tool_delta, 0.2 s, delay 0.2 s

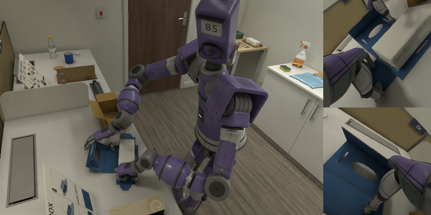R -242 906 885, -7 100 0, -99 -7 -9, 96, tips 15 -12 123, 24 124 115, 4 129 120, -15 124 114. L -93 936 724, -1 100 1, 97 1 -26, 27, tips 15 -18 107, 16 -76 108, 6 -43 74, -10 -40 66. Base. Camera 1769, 4 57 82, 100 -8 0

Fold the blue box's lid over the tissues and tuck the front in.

R500508483502500500499t500500500i498499501m500500500r500501500 L499503508499500500503t501501500i500499502m500500500r500500500 B500500500
